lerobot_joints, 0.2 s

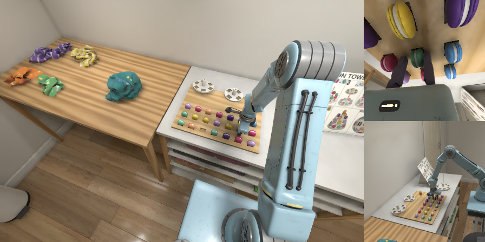R joints -11 45 -3 113 -1 26 88, 525 68 29, 0 -1 -100, 100 -1 0, 36. Torso joints 535. Base. Camera 8 209 712, 54 20 -82, 34 -94 0
{"j1.pos": -10.8, "j2.pos": 44.9, "j3.pos": -3.2, "j4.pos": 113.0, "j5.pos": -1.3, "j6.pos": 26.0, "j7.pos": 87.6, "grip.pos": 50, "t1.pos": 535.2, "forward.pos": 0.0, "left.pos": 0.0, "turn_left.pos": 0.0}

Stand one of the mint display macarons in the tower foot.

{"j1.pos": -10.8, "j2.pos": 44.9, "j3.pos": -3.3, "j4.pos": 113.0, "j5.pos": -1.4, "j6.pos": 26.2, "j7.pos": 87.6, "grip.pos": 28, "t1.pos": 535.2, "forward.pos": 0.0, "left.pos": -0.2, "turn_left.pos": 0.0}
